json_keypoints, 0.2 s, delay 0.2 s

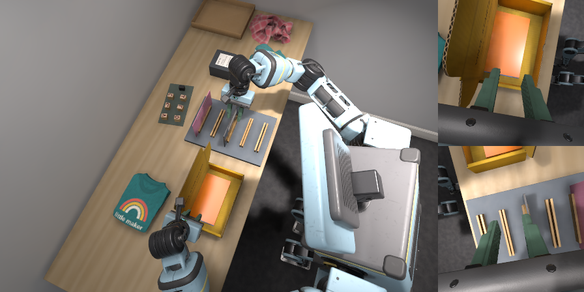R 562 -200 249, 0 33 -94, 100 0 0, 30. L 555 199 243, 0 -49 -87, -100 0 0, 30. Base. Camera 383 269 1126, 19 -35 -92, -92 -38 -5
{"right": {"points": [561.4, -240.4, 361.7, 536.4, -200.4, 248.5, 586.8, -200.3, 248.7]}, "left": {"points": [554.8, 257.5, 348.1, 529.5, 199.2, 243.3, 579.6, 199.3, 243.1]}, "base": [0.0, 0.0, 0.000]}

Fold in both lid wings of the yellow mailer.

{"right": {"points": [559.8, -237.5, 362.7, 534.9, -197.6, 249.5, 585.2, -197.5, 249.6]}, "left": {"points": [553.1, 260.9, 348.4, 528.1, 202.2, 243.7, 578.2, 202.4, 243.6]}, "base": [-27.2, 51.0, 0.009]}
